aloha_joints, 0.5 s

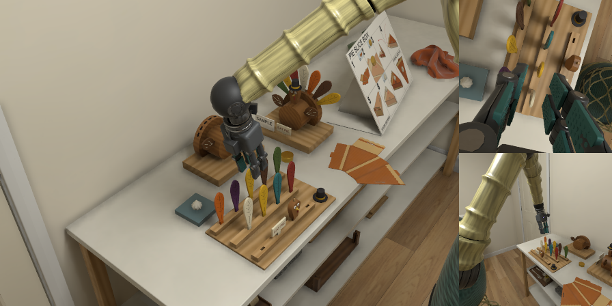R joints 151 12 29 107 -41 -68 145, 668 -132 210, -5 -29 -96, -98 18 -1, 31. Torso joints 465. Base. Camera 201 707 966, 43 -68 -60, -86 -51 -4
[2.630, 0.203, 0.502, 1.871, -0.711, -1.179, 2.533, 0.28, 0.465, 0.000, 0.000, 0.000]

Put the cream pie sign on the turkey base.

[2.650, 0.351, 0.486, 2.148, -0.740, -0.837, 2.623, 0.28, 0.465, 0.000, 0.000, 0.000]
